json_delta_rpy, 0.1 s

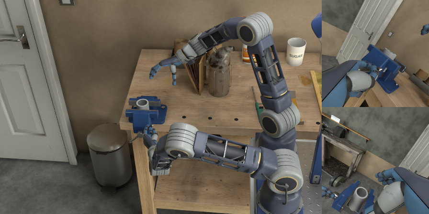R 677 -324 1138, 26 40 -88, 96 -7 26, 81, tips 13 -11 103, 18 89 104, 3 90 105, -11 90 102. L 692 -198 959, -33 -94 -13, -94 33 1, 0, tips 28 -66 80, 22 -87 104, 4 -34 54, -8 -32 49. Camera 385 1241 2328, 15 -75 -64, -99 -14 -6

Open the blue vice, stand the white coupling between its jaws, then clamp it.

{"left": {"position": {"x": 4.9, "y": 15.1, "z": 2.2}, "rotation": {"roll": 0.1, "pitch": 0.3, "yaw": -0.2}}}
